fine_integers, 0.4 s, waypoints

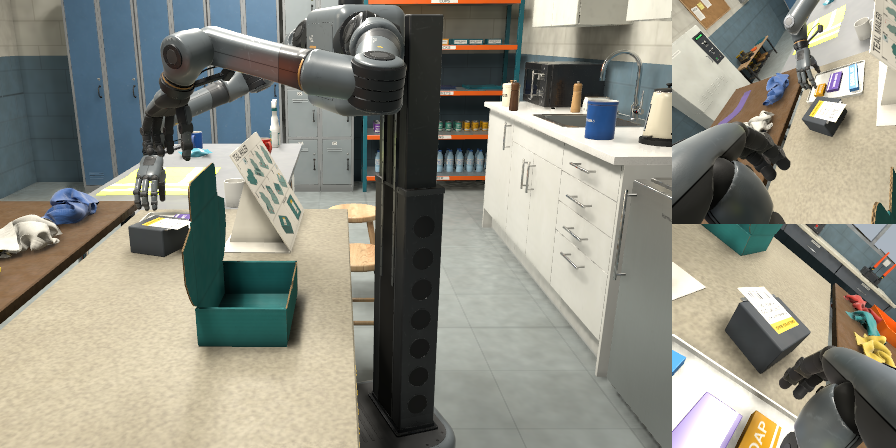R 532 -373 868, -1 0 -100, 37 93 0, 85, tips 17 -4 124, 28 97 125, 6 98 125, -17 97 121. L 496 199 1111, -1 0 -100, -42 91 0, 69, tips 17 -4 123, 27 -89 124, 6 -89 124, -16 -90 121. Base. Camera 564 1477 1325, -29 -91 -29, -95 31 0
53221,-37343,86768,-5835,-30787,-29,8489,1693,-408,12381,2816,9701,12501,560,9761,12492,-1709,9710,12111,49638,19884,111132,6781,-30572,-14,6870,1665,-387,12313,2741,-8889,12442,560,-8926,12441,-1642,-8961,12076,0,0,0

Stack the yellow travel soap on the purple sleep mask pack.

54318,-37899,79658,-5500,-30864,-29,8674,1693,-508,12381,2812,9749,12502,560,9782,12491,-1706,9770,12110,49591,19902,111163,6782,-30575,-13,6854,1675,-397,12316,2702,-8913,12440,560,-8901,12438,-1623,-8894,12075,0,0,0
